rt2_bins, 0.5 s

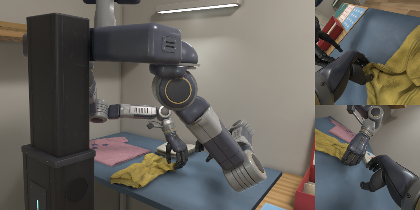R 536 -70 96, 11 36 -93, 28 88 37, 50, tips 15 14 124, 21 80 126, 4 80 125, -12 80 121, -28 82 109. L 474 44 36, 2 10 -99, 17 98 11, 30, tips 15 -24 124, 21 -70 125, 4 -70 125, -13 -70 122, -27 -72 109. Base. Camera -479 -601 484, 78 61 -16, 62 -78 4

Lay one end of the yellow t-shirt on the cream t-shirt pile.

0 128 128 128 128 128 128 120 128 128 128 128 128 128 128 128 128 128 128 128 128 128 128 128 128 135 126 128 128 164 128 128 128 128 128 128 128 128 128 128 128 128 128 128 128 128 128 128
